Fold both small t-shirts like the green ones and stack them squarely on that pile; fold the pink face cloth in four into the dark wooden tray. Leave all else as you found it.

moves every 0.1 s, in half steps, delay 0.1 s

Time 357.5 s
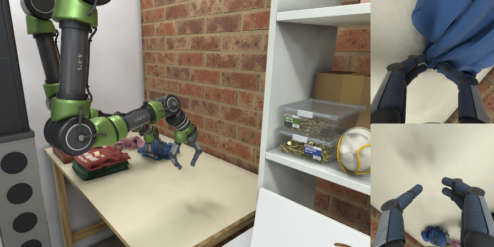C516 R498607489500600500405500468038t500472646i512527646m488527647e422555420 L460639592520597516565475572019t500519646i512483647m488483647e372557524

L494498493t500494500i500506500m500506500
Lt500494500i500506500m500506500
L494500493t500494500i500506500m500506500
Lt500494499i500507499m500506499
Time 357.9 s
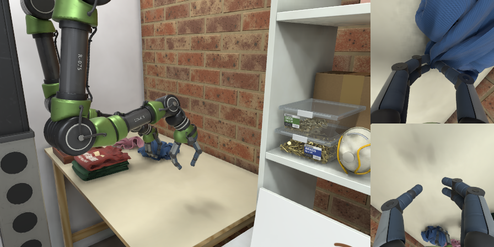C516 R498607489500600500405500468038t500472646i512527646m488527647e422555420 L460639591520597516565475572006t500513646i512489647m488490647e371557523

L495500496t500494499i500507499m500506499
L497498497t500495499i500508499m500507499
Lt500498499
Lt500496498i500505498m500503499
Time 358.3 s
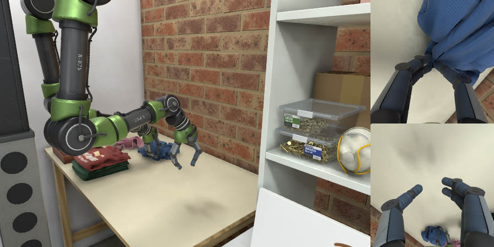C516 R498607489500600500405500468038t500472646i512527646m488527647e422555420 L459639590520597516565475572001t500511647i512493648m488493648e370557523

Lt500483492i500514493m500512494
Lt500471484i500522488m500520489
Lt500465477i500528483m500526484
Lm500525485
Lt500468479
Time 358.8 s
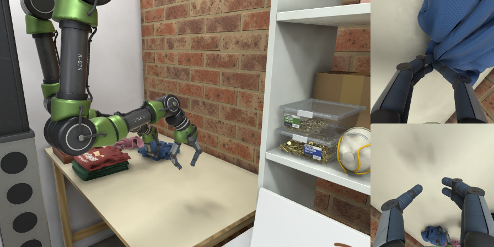C516 R498607489500600500405500468038t500472646i512527646m488527647e422555420 L459639590520597516565475572000t500508645i512495647m488496646e370557523

Li500527484
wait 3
L498476499
L498454499
L499434497502500501500
L499424497
L501412496
